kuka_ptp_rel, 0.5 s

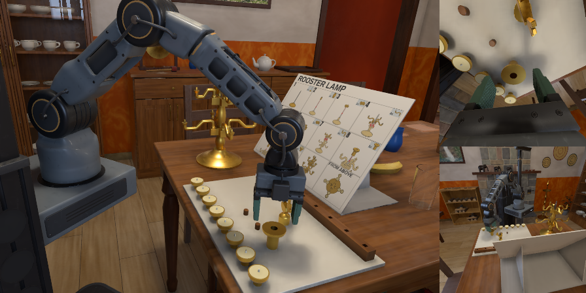R joints 79 43 87 1 51 -101, 163 -511 851, 1 1 -100, 37 -93 0, 70. Torso joints 454. Base. Camera -406 -669 1211, 83 44 -35, 48 -88 4

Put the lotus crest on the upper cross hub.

PTP_REL {A1 0.61, A2 1.13, A3 -0.48, A4 -0.14, A5 -0.60, A6 1.08}
